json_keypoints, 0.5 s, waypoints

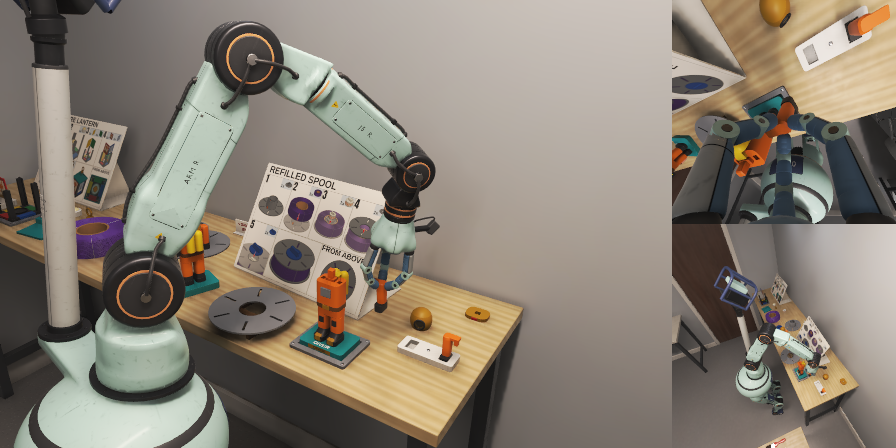R 406 -133 1018, -2 18 -98, -74 -67 -10, 16, tips 0 -17 146, 11 7 146, -15 9 146. Base. Camera -342 -753 1550, 65 65 -39, 71 -70 1
{"arm": {"points": [409.1, -154.3, 1135.8, 419.5, -121.4, 1019.5, 393.1, -145.1, 1015.9], "thumb": [0.0, -17.2, 146.0], "index": [11.4, 6.6, 146.1], "middle": [-14.8, 8.6, 146.3]}, "base": [0.0, 0.0, 0.000]}

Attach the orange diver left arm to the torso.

{"arm": {"points": [360.4, -115.8, 1158.7, 364.4, -84.9, 1042.4, 349.3, -98.7, 1040.0], "thumb": [0.0, -11.2, 143.2], "index": [3.4, 2.0, 141.7], "middle": [-6.6, 3.9, 142.2]}}
